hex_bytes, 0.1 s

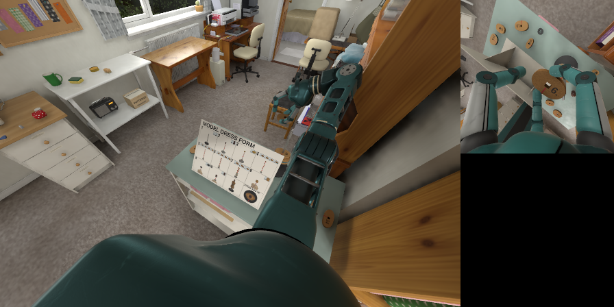R 217 411 532, -34 92 19, 80 38 -46, 48, tips 0 -31 151, 28 16 152, -29 17 152. Base. Head 32 52. Camera 1532, 0 79 61, 100 0 0

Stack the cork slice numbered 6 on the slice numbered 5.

7C48917D6800800800C6C800800800800800800800800800800800800800800
